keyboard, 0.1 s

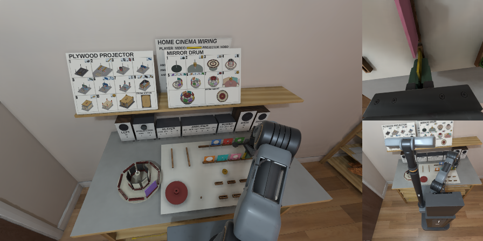R 409 697 516, 0 100 0, -11 0 99, 2. Base. Head -6 39. Camera 740, 0 63 78, 100 0 0

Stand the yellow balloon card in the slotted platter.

> r13 e1 x2
